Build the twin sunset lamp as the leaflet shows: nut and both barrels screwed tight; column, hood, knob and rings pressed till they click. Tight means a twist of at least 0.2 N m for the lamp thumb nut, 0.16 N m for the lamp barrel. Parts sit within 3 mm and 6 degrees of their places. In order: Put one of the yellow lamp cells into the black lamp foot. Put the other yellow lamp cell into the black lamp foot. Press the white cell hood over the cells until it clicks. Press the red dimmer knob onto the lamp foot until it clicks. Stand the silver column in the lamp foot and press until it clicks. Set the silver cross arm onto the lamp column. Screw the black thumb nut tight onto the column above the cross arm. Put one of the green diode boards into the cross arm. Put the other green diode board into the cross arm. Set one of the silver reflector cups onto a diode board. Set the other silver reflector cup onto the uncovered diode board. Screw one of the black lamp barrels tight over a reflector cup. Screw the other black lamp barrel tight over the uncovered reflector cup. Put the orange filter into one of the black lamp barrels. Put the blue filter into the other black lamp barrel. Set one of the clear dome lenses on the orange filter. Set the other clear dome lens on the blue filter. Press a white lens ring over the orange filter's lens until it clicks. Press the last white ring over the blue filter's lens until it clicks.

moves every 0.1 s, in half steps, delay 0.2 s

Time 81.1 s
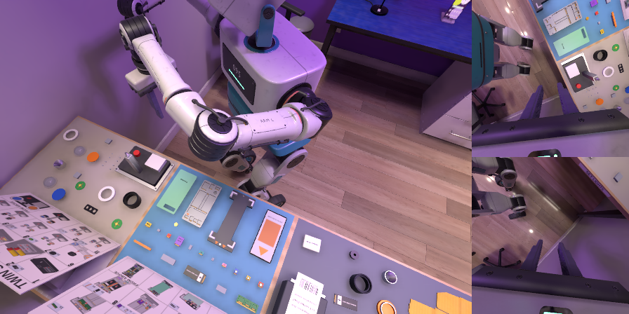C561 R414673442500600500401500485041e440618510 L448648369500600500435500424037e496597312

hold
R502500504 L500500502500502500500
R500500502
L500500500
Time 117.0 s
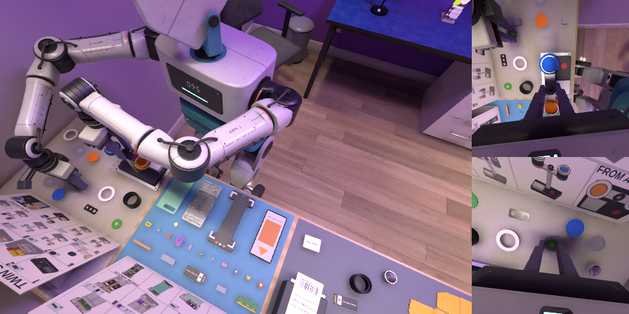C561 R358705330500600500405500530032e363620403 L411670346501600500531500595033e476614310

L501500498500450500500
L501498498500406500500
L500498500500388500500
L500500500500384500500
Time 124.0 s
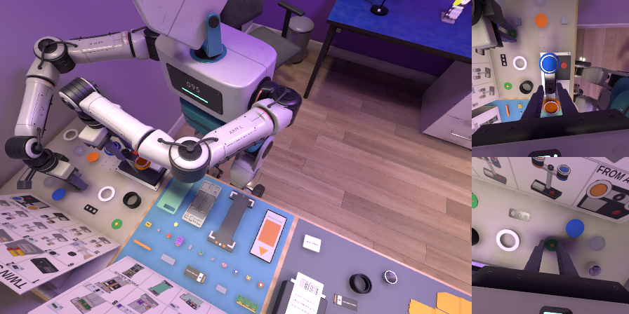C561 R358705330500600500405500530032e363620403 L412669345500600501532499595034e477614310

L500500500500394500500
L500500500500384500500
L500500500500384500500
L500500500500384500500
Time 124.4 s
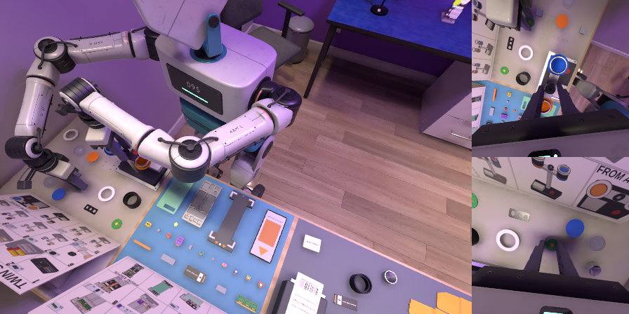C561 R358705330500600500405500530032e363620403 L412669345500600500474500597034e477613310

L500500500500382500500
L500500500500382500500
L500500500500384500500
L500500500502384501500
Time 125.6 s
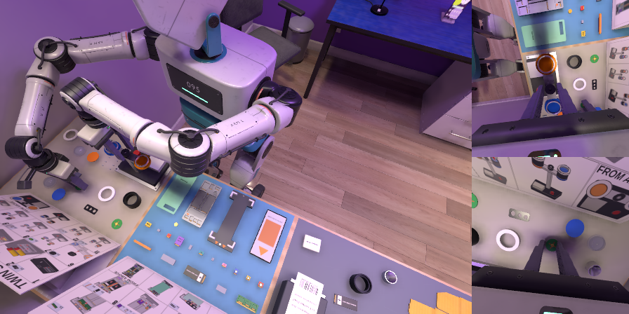C561 R358705330500600500405500530032e363620403 L412669345500600500478500402034e478606311

L500498500500384500500
L500500500500384500500
L500500500500382500500
L500500500500382500500e505474507
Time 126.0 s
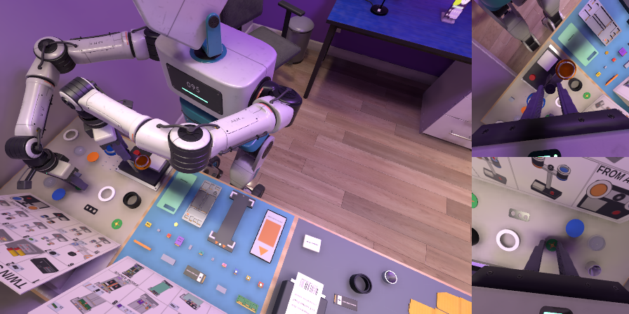C561 R358705330500600500405500530032e363620403 L412669345500600500561500421034e478603311

L500500500500384500500
L500500500500384500500
L500500500500384500500
L500500500500384500500
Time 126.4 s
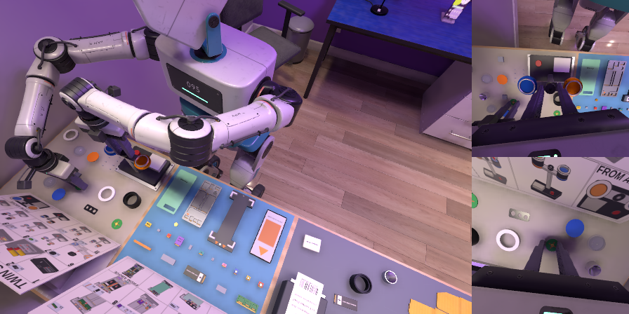C561 R358705330500600500405500530032e363620403 L412669345500600500600500509034e479598313

L500500500500410500482
L500500500500456500500
hold
hold
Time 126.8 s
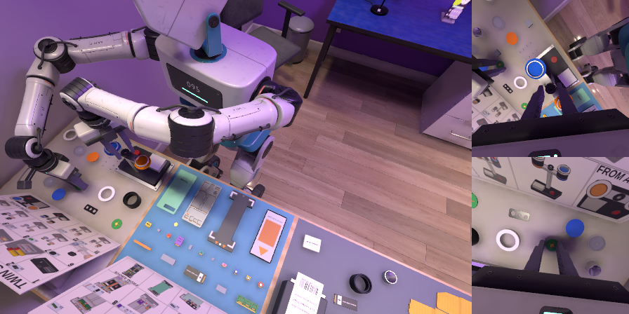C561 R358705330500600500405500530032e363620403 L412669345500600500575500566034e480594315

hold
hold
L500500500500526500500
L500500500500574500500
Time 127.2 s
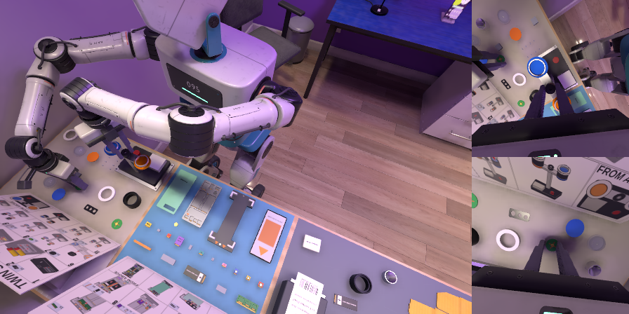C561 R359705330500600500405500530032e363620403 L412669345500600500575500566026e480594315

L500500500500606500500
L500500500500614500500
L500500500500616500500
L500500500500618500500
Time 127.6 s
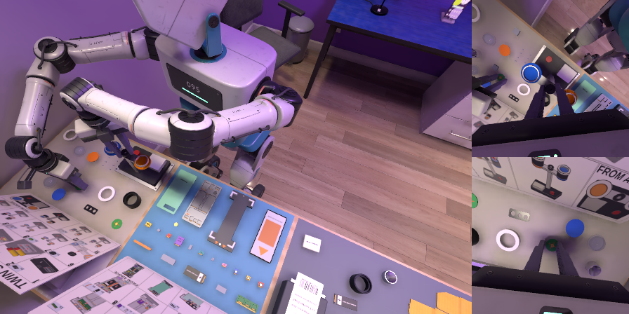C561 R358705330500600500405500530032e363620403 L412669345500600500599500514026e479598313

L500500500500618500500
L500500500500616500500
L500500500500616500500
L500500500500618500500
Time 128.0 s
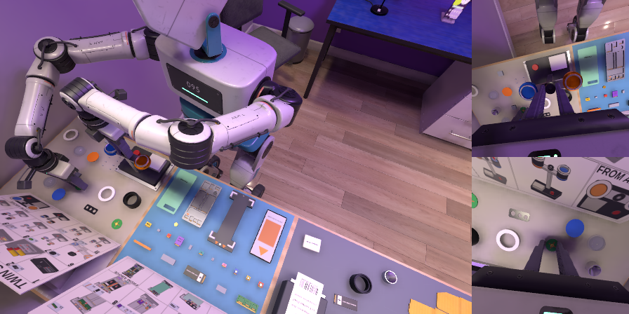C561 R358705330500600500405500530032e363620403 L412669345500600500566500425026e479602311

L500500500500618500500
L500500500500616500500
L500500500500616500500
L500500500500618500500
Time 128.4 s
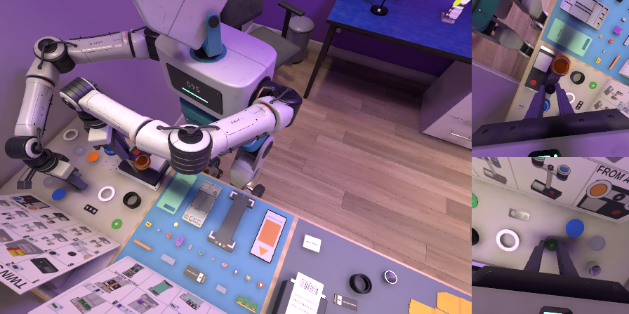C561 R358705330500600500405500530032e363620403 L411669345500600500494500400026e478606310

L500500500500618500500
L500500500500618500500
L500500500500618500500
L500500500500616500500
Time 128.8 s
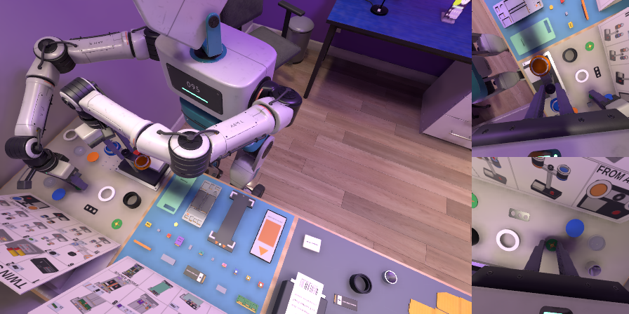C561 R358705330500600500405500530032e363620403 L412669345500600500419500441026e477609310

L500500500500616500500
L500500500500618500500
L500500500500618500500
L500500500500616500500
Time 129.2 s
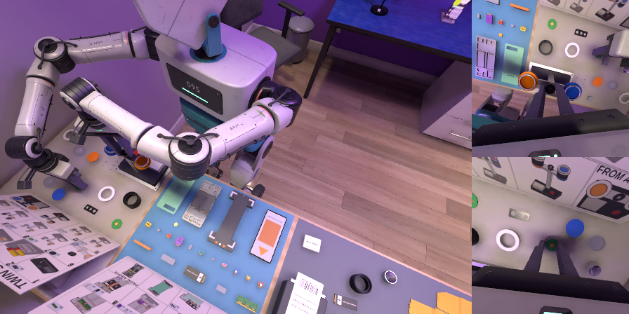C561 R358705330500600500405500530032e363620403 L412669345500600500403500526026e477611310

L500500500500616500500
L500500500500618500500
L500500500500618500500
L500500500500618500500
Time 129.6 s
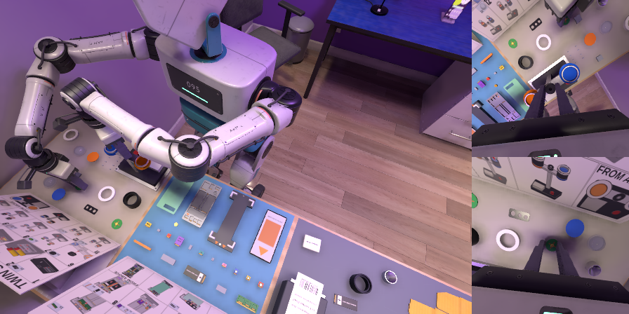C561 R358705330500600500405500530032e363620403 L412669345500600500459500591026e477613310

L500500500500590500500
L500500500500544500500
hold
hold
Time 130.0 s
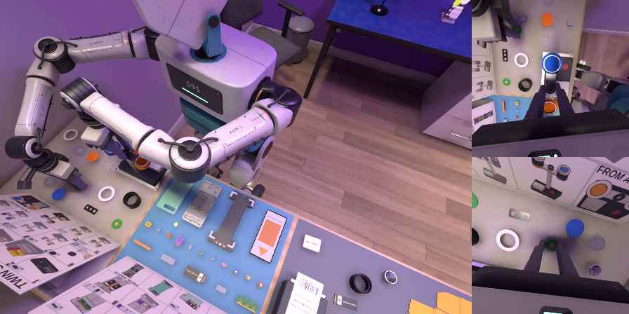C561 R358705330500600500405500530032e363620403 L412669345500600500530500595026e477614309

L500500500500500500510
L500500500500500500508
hold
hold
hold
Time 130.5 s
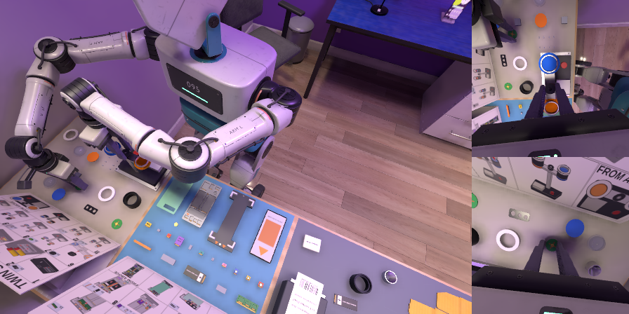C561 R358705330500600500405500530032e363620403 L412669345500600500532500595034e477614309

hold
L500500500500490500500
L500500500500450500500
L500500500500408500500
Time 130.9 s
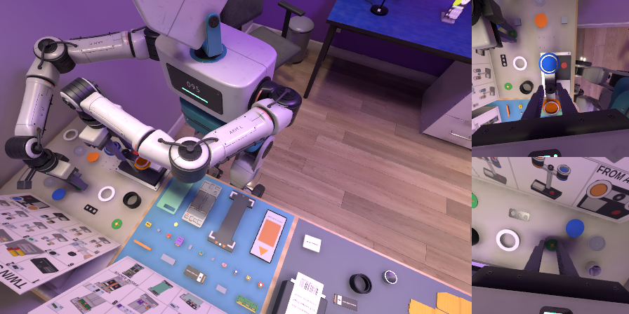C561 R358705330500600500405500530032e363620403 L412669345500600500529500596034e477614310

L500500500500388500500
L500500500500384500500
L500500500500382500500
L500500500502382501500
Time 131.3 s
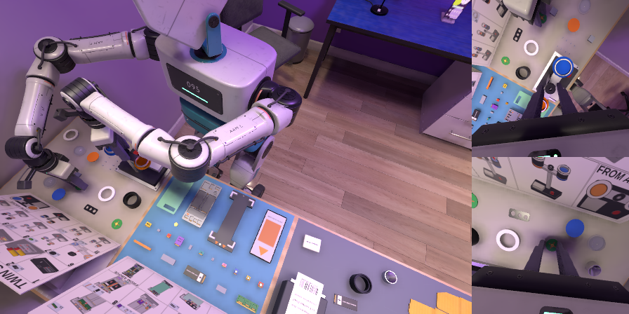C561 R358705330500600500405500530032e363620403 L412669345500600500445500583034e477613310

L500500500502382501500
L500500500500384500500
L500500500500384500500
L499500502500382500500
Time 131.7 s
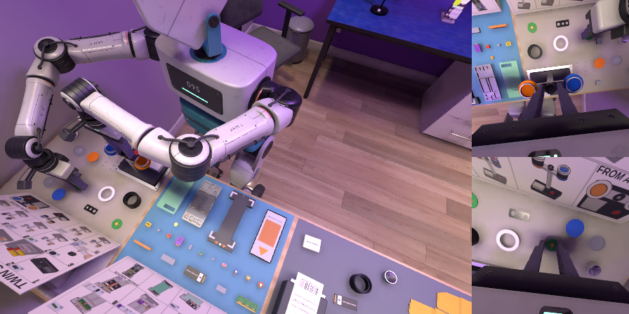C561 R358705330500600500405500530032e363620403 L412669345500600500402500520034e477611310

L500500500500382500500
L500500500500384500500
L500498500502384501500
L500500500502382501500
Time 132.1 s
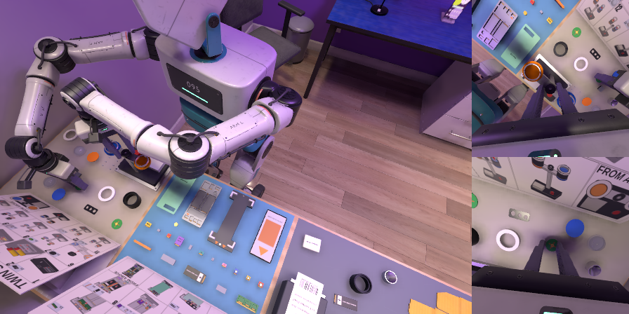C561 R358705330500600500405500530032e363620403 L412669345500600500430500429034e477609310

L500500500500382500500
L500500500500384500500
L500500500500384500500
L501500498500384500500
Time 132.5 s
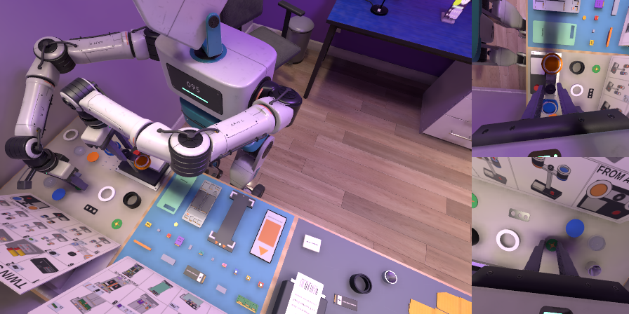C561 R358705330500600500405500530032e363620403 L411669345500600500500500400034e478606310

L498498499500382500500
L500500500500382500500
L500500500500384500500
L500500500500384500500
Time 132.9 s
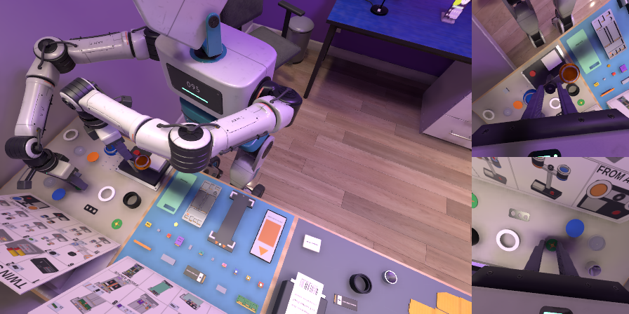C561 R358705330500600500405500530032e363620403 L411669345500600500577500437034e479603311

L500500500500382500500
L500500500501382498500
L500500500501384498500
L500500500500392500482
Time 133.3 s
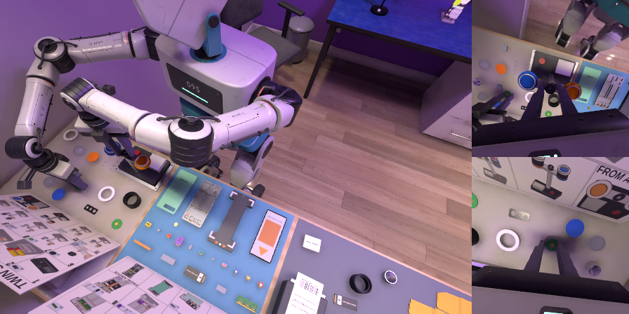C561 R358705330500600500405500530032e363620403 L412669345500600500598500520034e479599313

L499500502500432500500
hold
L500500500
L500500500500500500500
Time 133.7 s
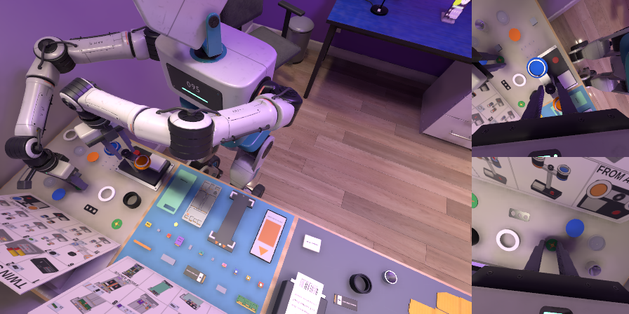C561 R358705330500600500405500530032e363620403 L411669345500600500575500566026e479596314

hold
L500500500500508500500
L500500500500550500500
L500500500500594500500
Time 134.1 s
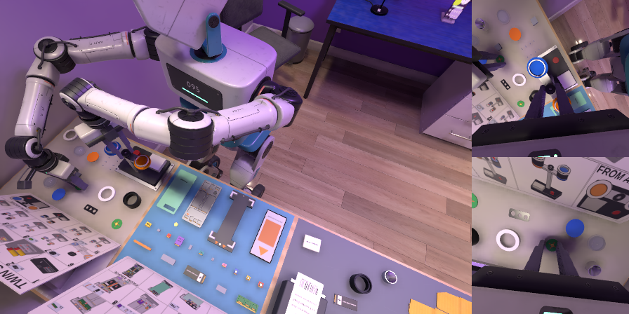C561 R358705330500600500405500530032e363620403 L411669345500600500576500565025e479596314

L501500498500612500500
L501500498500616500500
L500500500500618500500
L500500500500616500500
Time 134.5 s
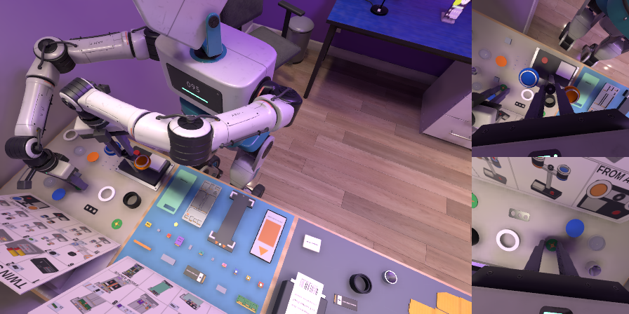C561 R358705330500600500405500530032e363620403 L412669345500600500600500492025e479600312

L500500500500616500500
L500500500500618500500
L500500500502618501500
L498500499502616501500
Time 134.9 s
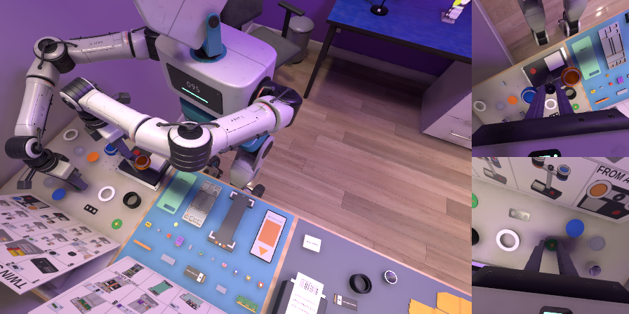C561 R358705330500600500405500530032e363620403 L412669345500600500557499418025e478604311

L500500500500616500500
L500500500500618500500
L500500500502618501500
L500500500502616501500
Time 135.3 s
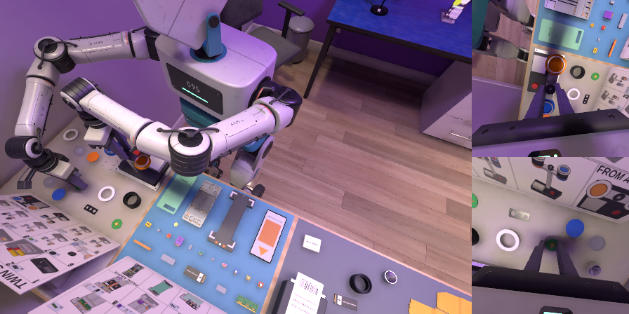C561 R358705330500600500405500530032e363620403 L412669345500600500472500404025e478607310

L499500502500616500500
L499500502500618500500
L499500502500618500500
L499500502500618500500
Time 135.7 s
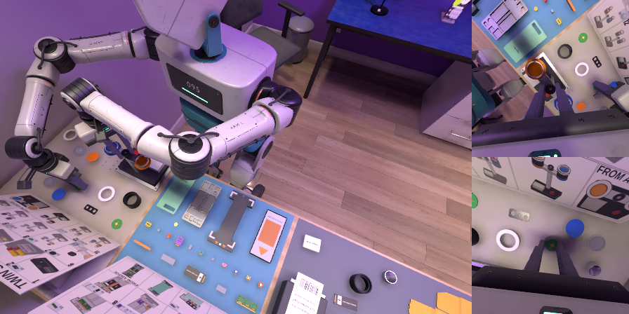C561 R358705330500600500405500530032e363620403 L412669345500600500408500461025e478610310

L500500500500618500500
L500500500500616500500
L500500500500616500500
L500500500500618500500
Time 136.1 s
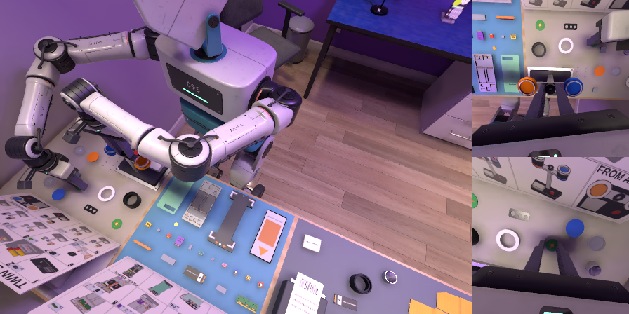C561 R358705330500600500405500530032e363620403 L411669345500600500411500546025e477612309

L502500501500618500500
L502500501500616500500
L500500500500616500500
L500500500500610500500
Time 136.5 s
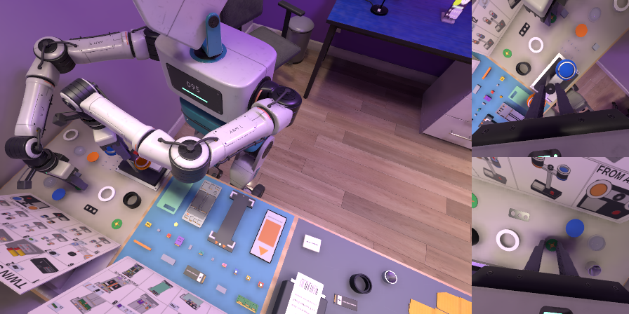C561 R358705330500600500405500530032e363620403 L411670345500600500480500598025e477614309

L502500501500568500500
L500500500500524500500
hold
hold
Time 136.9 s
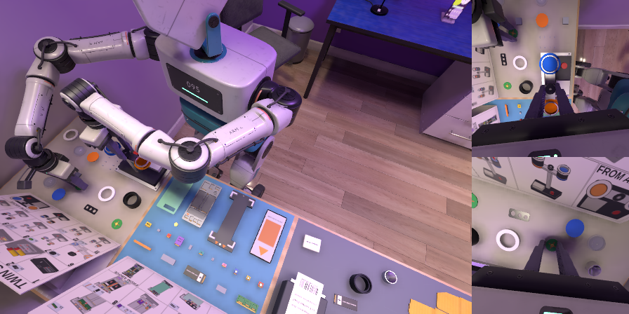C561 R358705330500600500405500530032e363620403 L411670345500600500532500595025e477615310

L500500500500500500510
L500500500500500500508
hold
hold
L500500500500492500500
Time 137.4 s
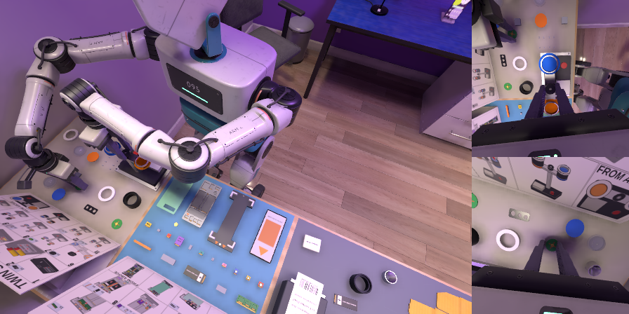C561 R358705330500600500405500530032e363620403 L411670345500600500532500595035e476615310

L500500500500452500500
L500500500500410500500
L500500500500390500500
L500500500500388500500
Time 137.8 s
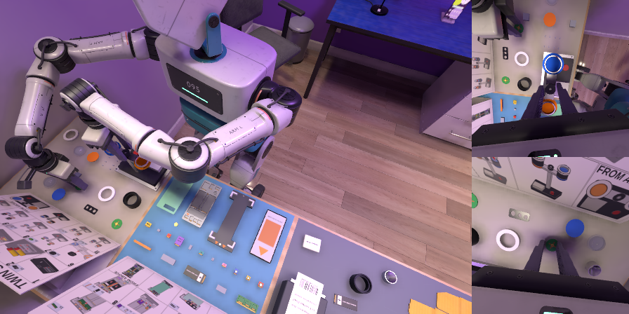C561 R358705330500600500405500530032e363620403 L411670345500600500497500600033e477614310

L500500500500388500500
L500500500500386500500
L500500500500386500500
L500500500500388500500
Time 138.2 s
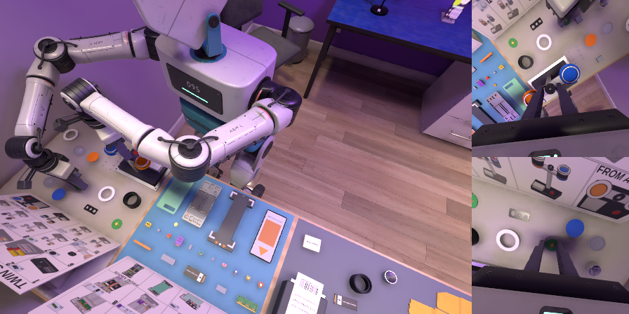C561 R358705330500600500405500530032e363620403 L411670345500600500416500555033e477612310

L500500500500388500500
L500500500502386501500
L500500500502386501500
L501500498500386500500
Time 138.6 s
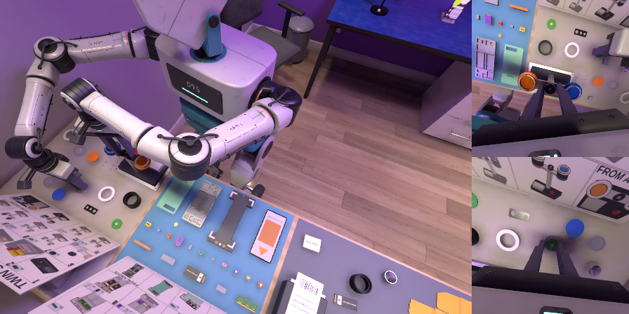C561 R358705330500600500405500530032e363620403 L411670345500600500401500483033e477611310

L500500500500388500500
L499500502500388500500
L500500500500386500500
L500500500500386500500
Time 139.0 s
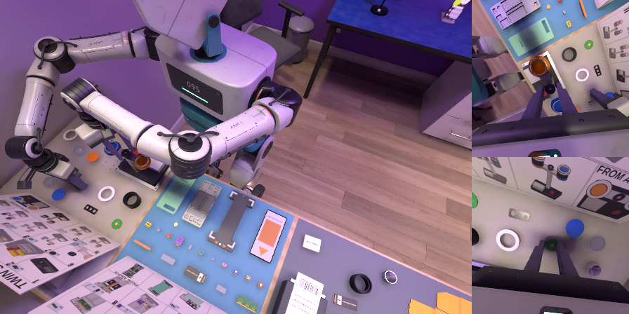C561 R358705330500600500405500530032e363620403 L411670345500600500448500415033e478608310

L500498500500388500500
L500498500500388500500
L500500500500386500500
L500500500500386500500
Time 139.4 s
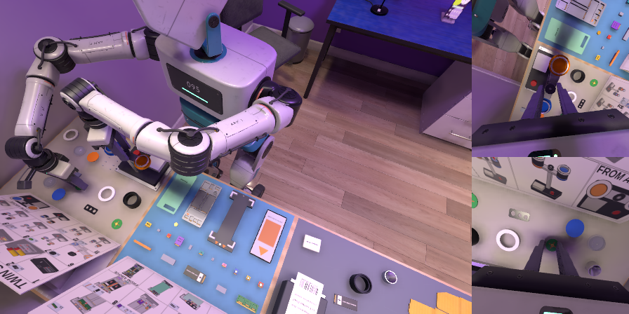C561 R358705330500600500405500530032e363620403 L411670345500600500531500405033e478605311

L500500500500388500500
L500500500500396500466
L501500498500434500500
L500500500500476500500
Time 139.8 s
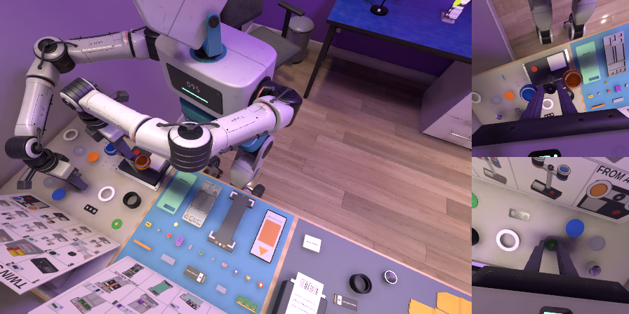C561 R358705330500600500405500530032e363620403 L412670345500600500591500459033e479602311

hold
hold
hold
L500500500500508500500
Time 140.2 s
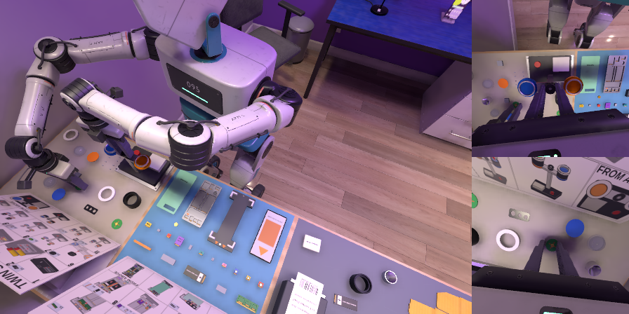C561 R358705330500600500405500530032e363620403 L412670345500600500595500469025e479602312

L500500500500546500500
L500500500500588500500
L500500500500606500500
L500500500500610500500
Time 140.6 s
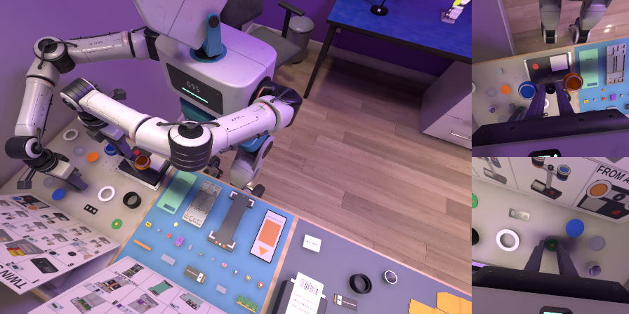C561 R358705330500600500405500530032e363620403 L412670345500600500572500431025e478603311

L500500500500610500500
L500500500500610500500
L500500500500610500500
L500500500500610500500
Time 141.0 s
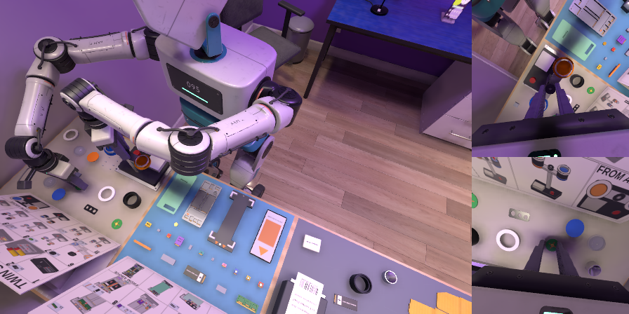C561 R358705330500600500405500530032e363620403 L412670345500600500497500400025e478607310

L500500500500610500500
L500500500500612500500
L500502500500614500500
L500504500500614500500
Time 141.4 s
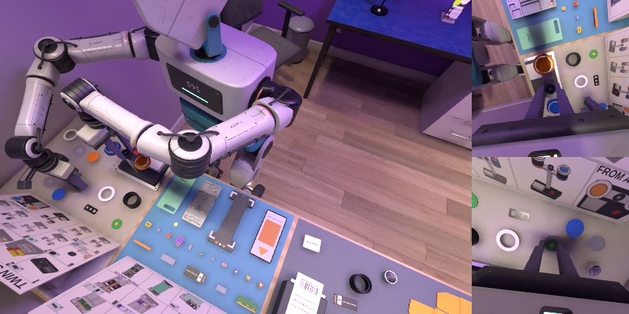C561 R358705330500600500405500530032e363620403 L412670345500600500431500428025e477609310

L500506500500614500500
L500508500500612500500
L500508500500596500500
L500508500500578500500
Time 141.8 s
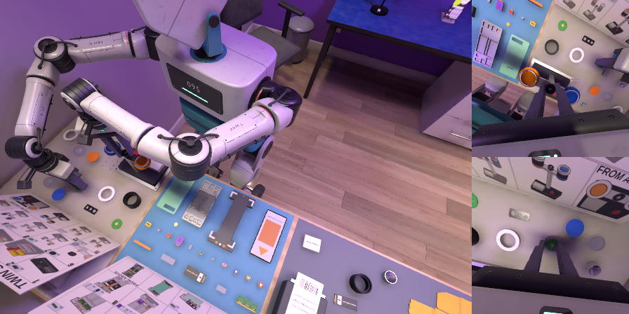C561 R359705330500600500405500530032e363620403 L412670345500600500400500505025e477611310

L500508500500572500500
L500510500500570500500
L500510500500570500500
L500510500501566498500
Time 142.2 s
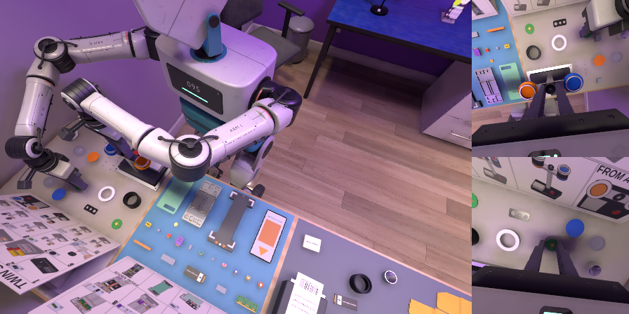C561 R359705330500600500405500530032e363620403 L412670345500600500421500562026e477613310

L500508500501544498500
hold
hold
hold
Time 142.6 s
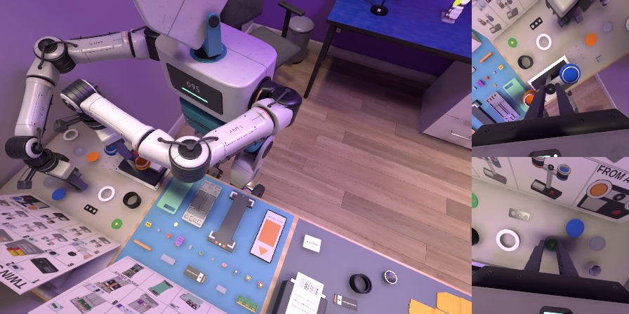C561 R359705330500600500405500530032e363620403 L411670345500600500440500580026e477613310

L500506500500512500500
L500506500500522500500
L500506500500526500500
L502506501500526500500
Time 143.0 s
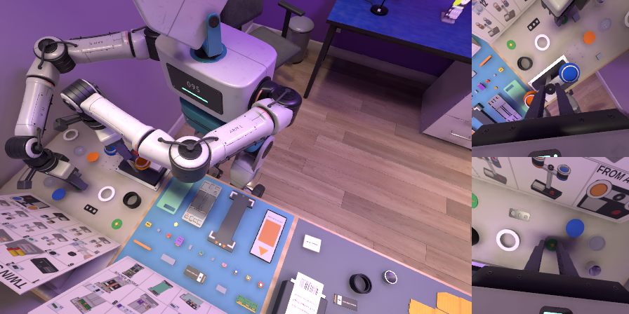C561 R359705330500600500405500530032e363620403 L411670345500600500448500586025e477614309

L502506501500516500500
L500506500
hold
hold
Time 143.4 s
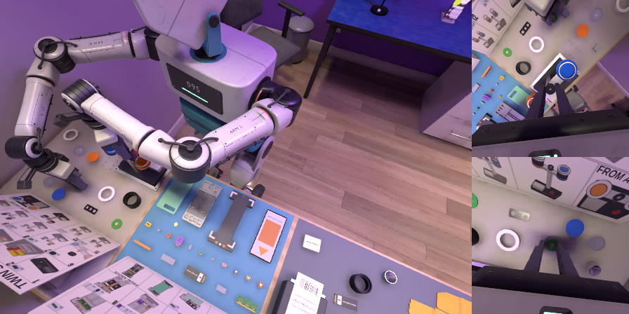C561 R359705330500600500405500530032e363620403 L412670345500600500457500591024e477614309

L500506500500516500500
L500506500500534500500
L500506500500542500500
L500506500500540500500
L500506500501528498500
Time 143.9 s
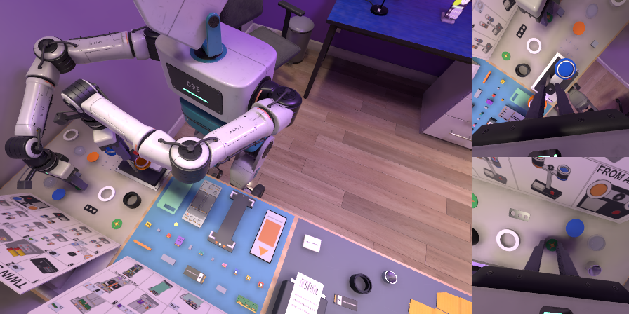C561 R359705330500600500405500530032e363620403 L411670345500600500475500597024e477614309

hold
hold
hold
L502506501500516500500
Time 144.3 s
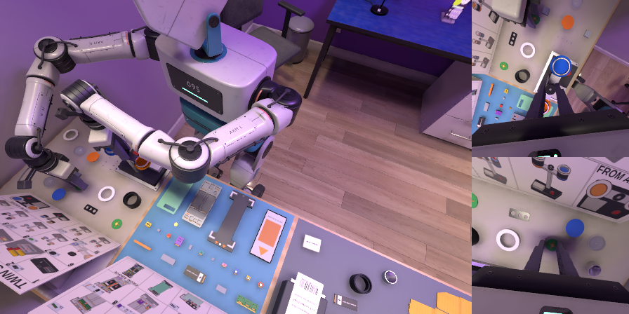C561 R359705330500600500405500530032e363620403 L411670345500600501486499599024e477614310

L502506501500530500500
L500506500500536500500
L500508500500534500500
L502506501500522500500
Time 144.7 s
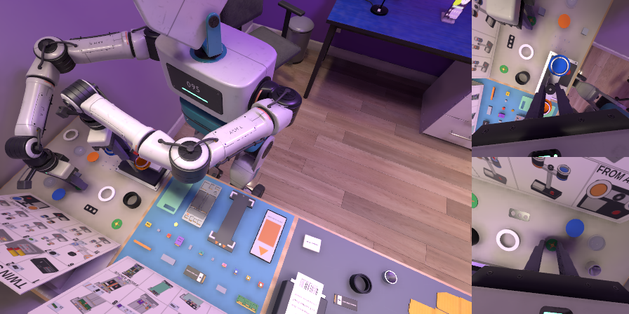C561 R358705330500600500405500530032e363620403 L411670345500600500498500600025e477615309

hold
hold
L500500500500500500500
hold
